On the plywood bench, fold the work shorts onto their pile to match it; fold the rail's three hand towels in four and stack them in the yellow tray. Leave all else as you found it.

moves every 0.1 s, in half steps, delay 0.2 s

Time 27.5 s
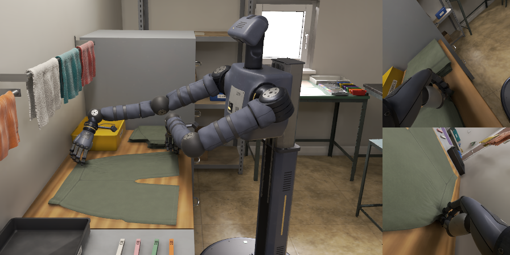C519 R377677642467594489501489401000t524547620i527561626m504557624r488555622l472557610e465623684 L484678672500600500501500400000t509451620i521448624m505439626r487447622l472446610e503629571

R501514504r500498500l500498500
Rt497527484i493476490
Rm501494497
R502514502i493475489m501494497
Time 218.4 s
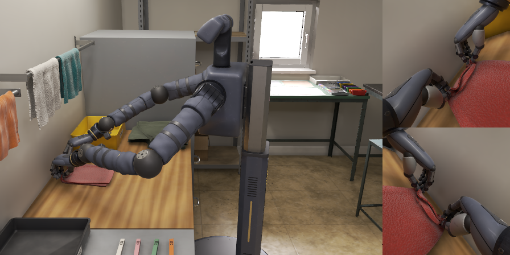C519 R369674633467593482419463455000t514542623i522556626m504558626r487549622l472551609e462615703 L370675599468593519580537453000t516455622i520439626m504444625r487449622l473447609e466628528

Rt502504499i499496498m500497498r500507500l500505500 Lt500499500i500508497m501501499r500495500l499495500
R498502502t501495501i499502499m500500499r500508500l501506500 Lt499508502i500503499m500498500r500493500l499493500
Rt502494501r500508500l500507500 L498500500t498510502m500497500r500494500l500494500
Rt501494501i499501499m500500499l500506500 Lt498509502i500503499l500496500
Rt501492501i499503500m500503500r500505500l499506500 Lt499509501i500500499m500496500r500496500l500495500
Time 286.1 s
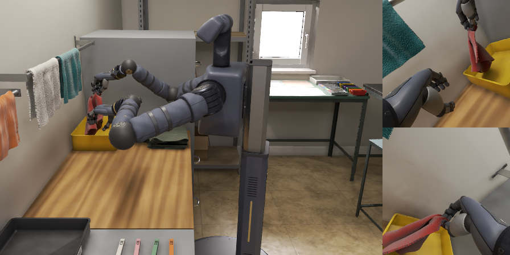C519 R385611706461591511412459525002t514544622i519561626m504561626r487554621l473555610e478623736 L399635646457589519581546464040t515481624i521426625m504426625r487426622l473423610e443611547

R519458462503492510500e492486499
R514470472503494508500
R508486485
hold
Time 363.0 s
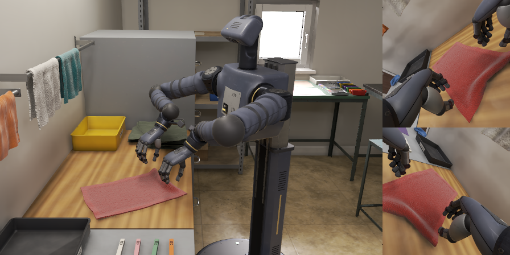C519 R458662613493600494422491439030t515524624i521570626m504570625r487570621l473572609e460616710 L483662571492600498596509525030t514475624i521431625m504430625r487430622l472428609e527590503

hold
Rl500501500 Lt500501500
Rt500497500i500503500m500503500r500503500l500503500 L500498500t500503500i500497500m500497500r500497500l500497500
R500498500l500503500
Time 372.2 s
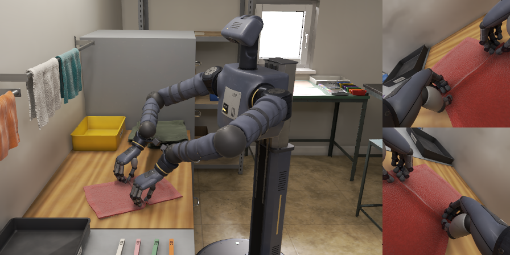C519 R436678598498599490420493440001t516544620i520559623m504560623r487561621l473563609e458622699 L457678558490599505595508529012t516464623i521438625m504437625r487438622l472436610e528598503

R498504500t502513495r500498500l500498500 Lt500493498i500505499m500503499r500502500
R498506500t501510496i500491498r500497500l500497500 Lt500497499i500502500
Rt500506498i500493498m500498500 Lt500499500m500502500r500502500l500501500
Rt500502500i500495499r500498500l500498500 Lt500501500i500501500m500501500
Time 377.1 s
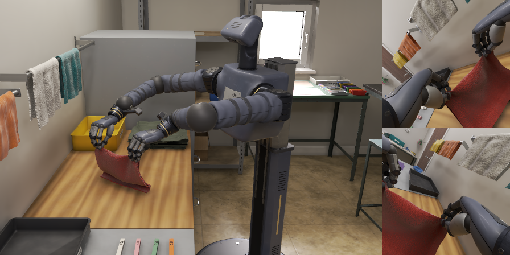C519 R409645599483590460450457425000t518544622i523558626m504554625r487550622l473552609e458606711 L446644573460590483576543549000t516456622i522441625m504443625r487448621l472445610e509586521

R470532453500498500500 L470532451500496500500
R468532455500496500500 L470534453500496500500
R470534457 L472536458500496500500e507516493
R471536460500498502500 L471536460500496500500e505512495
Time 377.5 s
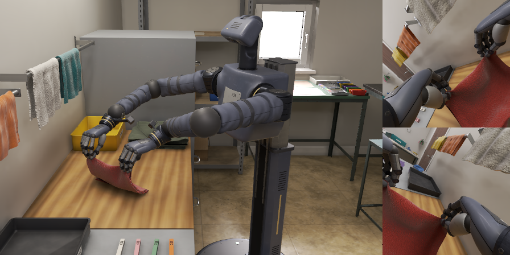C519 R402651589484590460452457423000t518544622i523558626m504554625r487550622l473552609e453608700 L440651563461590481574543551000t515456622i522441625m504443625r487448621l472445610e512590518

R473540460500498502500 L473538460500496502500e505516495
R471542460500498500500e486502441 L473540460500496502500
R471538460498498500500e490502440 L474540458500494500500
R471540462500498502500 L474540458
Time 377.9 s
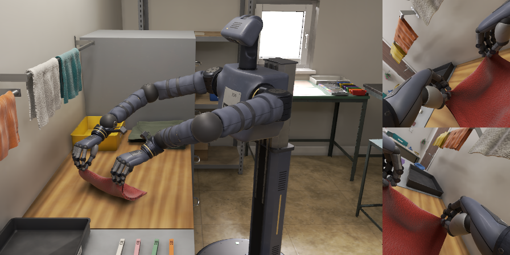C519 R396660580485590459453457423000t518544622i523558626m504554625r487550622l473552609e450609688 L434660555461590480572543554000t515456622i522442625m504443625r487448621l472445610e513594517

R473542462500498502500 L473540462500496500500
R471540462500498500500 L475542462
R471542462500498500500 L473542462500496502500
R473542462 L475540460
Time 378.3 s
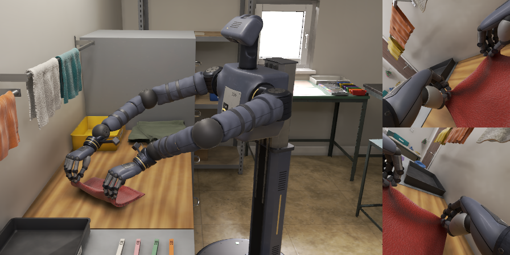C519 R390668572485590459454457422000t518544622i523558626m504554625r487550622l473552609e451617674 L428668546462590479571543556000t515456622i522442625m504443625r487448621l472445610e513599517

R480536469500498502500 L480532469500498500500
R487526480 L487524478500498500500e497508506
R493514491 L493512491
hold
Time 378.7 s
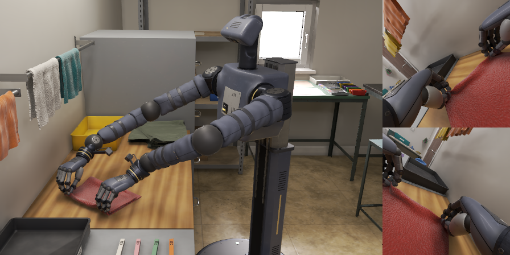C519 R386676565486590458455457422000t518544622i523558626m504554625r487550622l473552609e456625660 L424676539462590478570543557000t515456622i522442625m504443625r487448621l472445610e513603518

hold
hold
R503486505 L505486507
R508468513 L510470514
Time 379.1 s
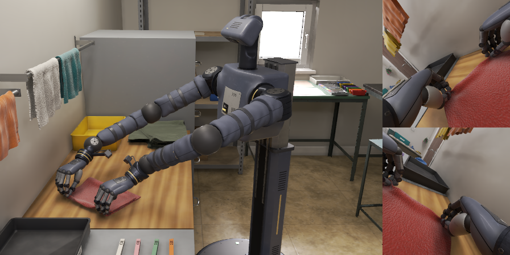C519 R386676565486590458456457422000t518544622i523558626m504554625r487550622l473552609e456625659 L423676539462590478569543557000t515456622i522442625m504443625r487448621l472445610e512603519

R515450524 L517452525500502500500
R522440531e472442571 L520442533500504500500
R526436534500502500500e474430573 L523438536500504500500e503460494
R527438536e480432568 L525438536500504500500e503460496
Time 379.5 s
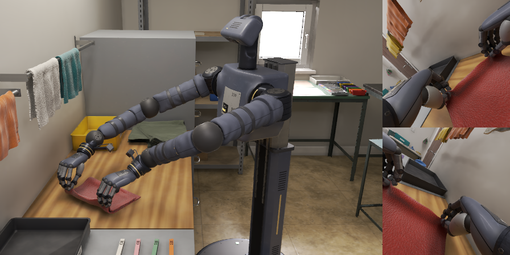C519 R388669568485590458456456422000t518544622i523558626m504554625r487550622l473552609e453621667 L426669542462590478570543557000t515456622i522442625m504443625r487448621l472445610e513600517

R529442538e489440563 L527440538e501464496
R529444540e496446560 L527444540500502500500e498468498
R531446541 L526446542500504500500e498472500
R531446541500502500500 L528448542500504502500
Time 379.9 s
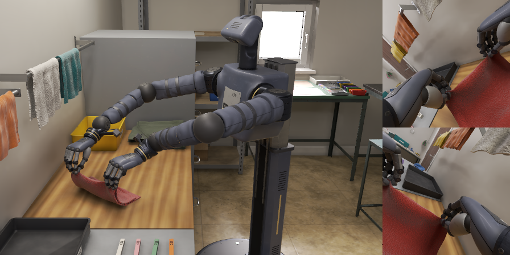C519 R394654577484590459455456422000t518544622i523558626m504554625r487550622l473552609e449604684 L432655552461590479571543555000t515456622i522442625m504443625r487448621l472445610e513590516

R532446543500504500500 L530448543500504502500
R532446545498504500500 L532448547500504500500e495468507
R534446547498504500500 L531448549500504500500e492466511
R535450549498504500500 L533450549498504500500e490470517
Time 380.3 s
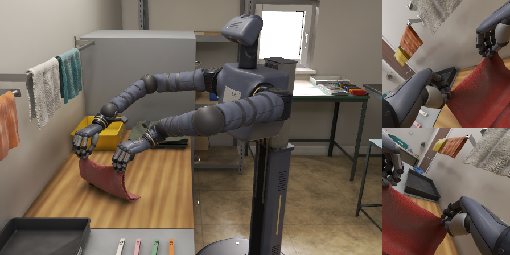C519 R401643587483589459453456423000t518544622i523558626m504554625r487550622l473552609e451599698 L438643561460589481573544553000t515456622i522442625m504443625r487448621l472445610e513585517

R535454549500504500500 L535454551498506502500e490474515
R537462552500504500500 L537462552500506502500e487480520
R539472554498504500500 L537470554500504500500e482486526
R541482556498504500500 L539482556500506500500e479494531
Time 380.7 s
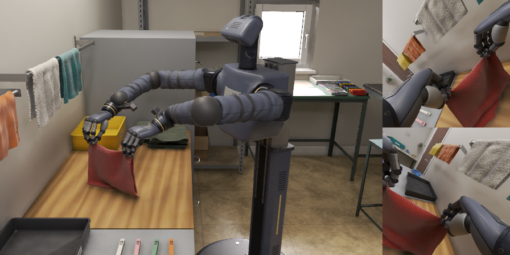C519 R408633597481589459451455425000t518544622i523558626m504554625r487550622l473552609e456596711 L446633572458589482574545549000t515456622i522441625m504443625r487448621l472445610e511579520

R540490558498504500500 L540488560500506502500e477498535
R540492558 L540492558500506502500e477500537
R534496547500502500500 L533496549498506502500e479500533
R526498534 L525498536
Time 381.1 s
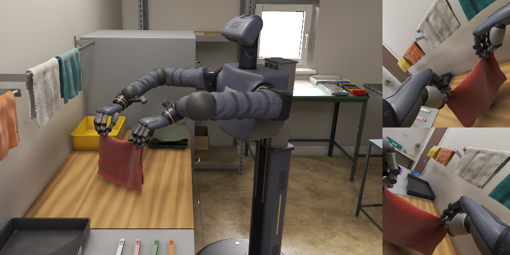C519 R417630610480588458449454427000t518544622i523558626m504554625r487550622l473552609e465595724 L454631584456588483576546546000t516456622i522441625m504443625r487448621l472445610e506578527

R514500518500500500500 L514500518500502500500
hold
Rm501493496
hold
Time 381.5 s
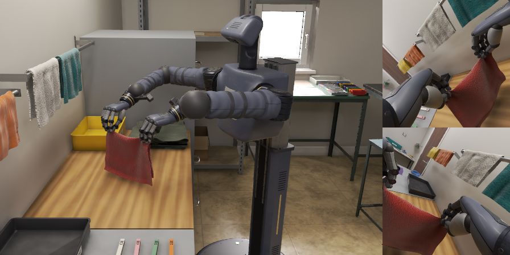C519 R420630615479588458449453428000t518544622i523558626m504554625r487550622l473552609e469595728 L457630589456588483576547544000t516456622i522441625m504443625r487448621l472445610e504579531

hold
hold
hold
hold
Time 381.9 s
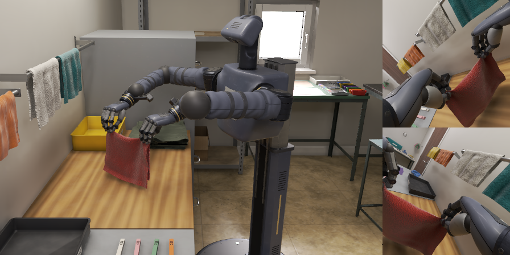C519 R420630615479588458449454428000t518545622i523558626m505554625r487550622l473552609e468595728 L457630589456588483576547544000t516456622i522441625m504443625r487448621l472445610e504579531

hold
hold
hold
hold
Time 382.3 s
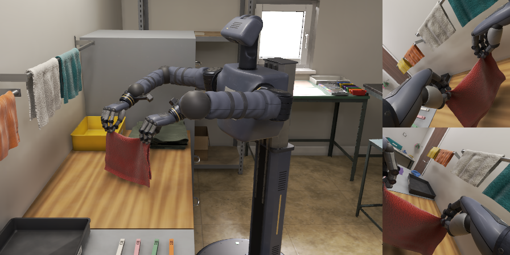C519 R420630614479588458449454428000t518545622i523558626m505554625r487550622l473552609e468595728 L457630589456588483576547544000t516456622i522441625m504443625r487448621l472445610e504579531

hold
hold
hold
hold
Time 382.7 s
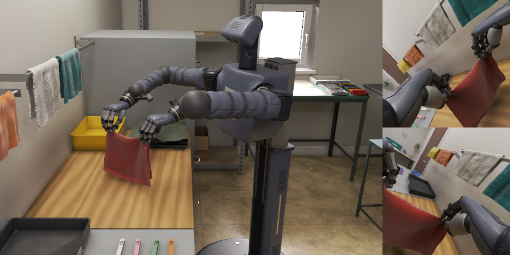C519 R420630614479588458449454428000t518545622i523558626m505554625r487550622l473552609e468595728 L457630589456588483576547544000t516456622i522441625m504443625r487448621l472445610e504579531

hold
hold
hold
hold
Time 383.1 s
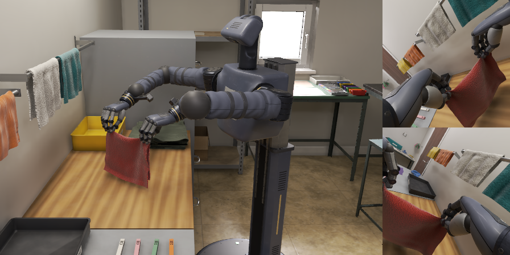C519 R420630614479588458449454428000t518545622i523558626m505554625r487550622l473552609e468595728 L457630589456588483576547544000t516456622i522441625m504443625r487448621l472445610e504579531

hold
hold
hold
hold
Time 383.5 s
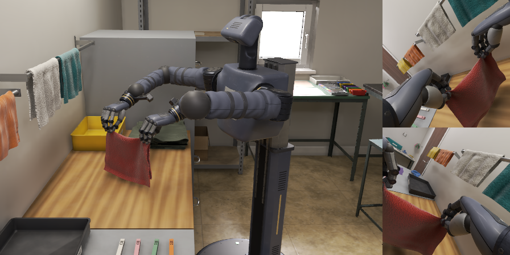C519 R420630614479588458449454428000t518545622i523558626m505554625r487550622l473552609e468595728 L457630589456588483576547544000t516456622i522441625m504443625r487448621l472445610e504579531

hold
hold
hold
hold
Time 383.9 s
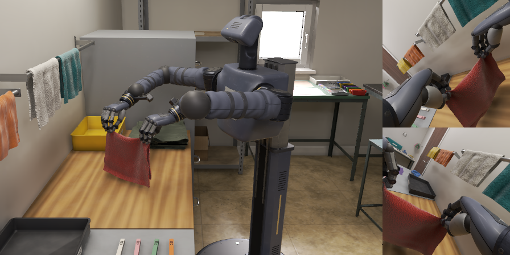C519 R420630614479588458449454428000t518545622i523558626m505554625r487550622l473552609e468595728 L457630589456588483576547544000t516456622i522441625m504443625r487448621l472445610e504579531

hold
hold
hold
hold
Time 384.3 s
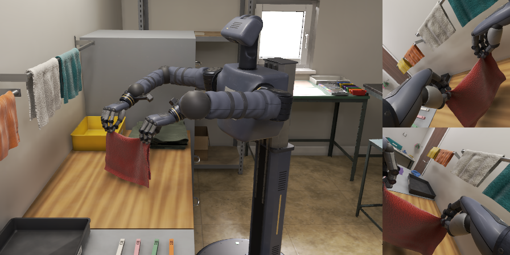C519 R420630614479588458449454428000t518545622i523558626m505554625r487550622l473552609e468595728 L457630589456588483576547544000t516456622i522441625m504443625r487448621l472445610e504579531

hold
hold
hold
hold
hold
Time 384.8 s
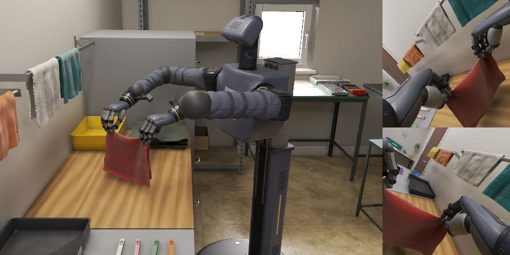C519 R420630614479588458449454428000t518545622i523558626m505554625r487550622l473552609e468595728 L457630589456588483576547544000t516456622i522441625m504443625r487448621l472445610e504579531

hold
hold
hold
hold
R497504494 L495504493
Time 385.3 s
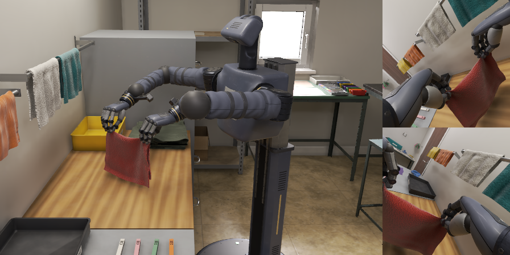C519 R420630614479588458449454428000t518545622i523558626m505554625r487550622l473552609e468595728 L457630589456588483576547544000t516456622i522441625m504443625r487448621l472445610e504579531

R490510484 L490508484
R484514473500498500500 L484512473
R478516469 L478514467500498500500
R477514464500498500500 L475514464
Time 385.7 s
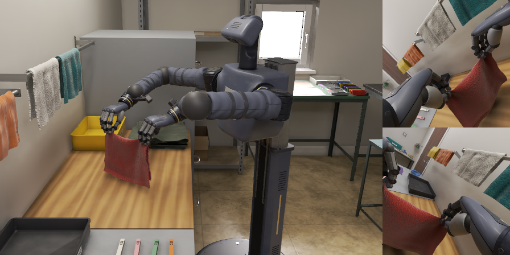C519 R418632612480588458449454427000t518545622i523558626m505554625r487550622l473552609e466596725 L455632586456588483576547544000t516456622i522441625m504443625r487448621l472445610e505579528

R475512464500498500500 L475512464500496498500e513500480
R475510464500498500500 L477510464e513496482
R475510464500498500500 L475508462502496500500e515498480
R475510462500498500500 L475512462502496500500
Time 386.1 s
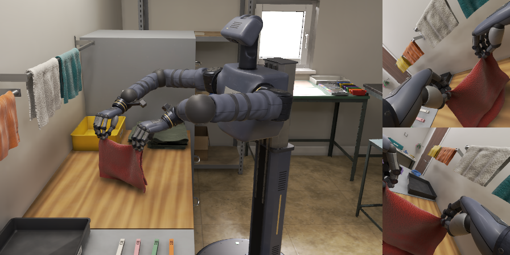C519 R413635604481588458450454427000t518545622i523558626m505554625r487550622l473552609e461597718 L450634579457589482576546546000t516456622i522441625m504443625r487448621l472445610e508580524

R475510462502498500500 L475512462500496498500
R475510464502498500500 L477512464500496500500
R474514466500498500500 L477514464500496500500
R476514466 L476514466500496500500
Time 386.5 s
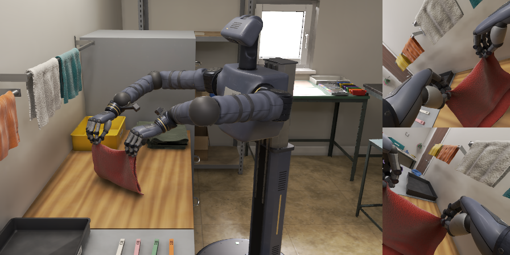C519 R407637596482589458451455425000t518545622i523558626m505554625r487550622l473552609e456598709 L445637570458589482575545549000t516456622i522441625m504443625r487448621l472445610e511581520

R476516466500498500500 L476516466500496500500e508504489
R478520467 L478520467e507504491
R478522467 L478522467500498500500
R480526469e489504464 L480526469500496500500
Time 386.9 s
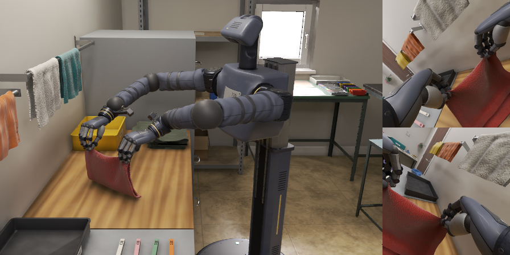C519 R402641589483589458452455425000t518545622i523558626m505554625r487550622l473552609e452599701 L439641563459589481574545551000t515456622i522441625m504443625r487448621l472445610e513583517

R478526471500498502500e487498460 L480526469
R478528471 L480528471500498502500
R480530471500498500500 L480530471500496502500
R482532473 L482532473
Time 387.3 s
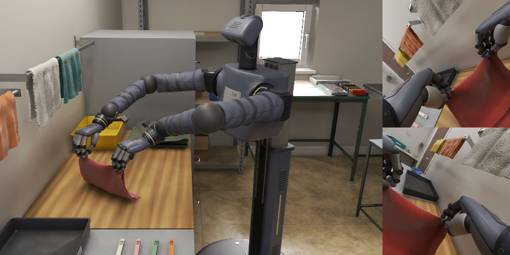C519 R398647582483589457453454424000t518545622i523558626m505554625r487550622l473552609e450600692 L435647557459589480572545552000t515456622i522441625m504443625r487448621l472445610e514586516

R481530475 L483532475500498500500
R483532475 L483532475500498500500
R483532475500498502500 L483532475500496500500
R481534475 L483534475e497514506
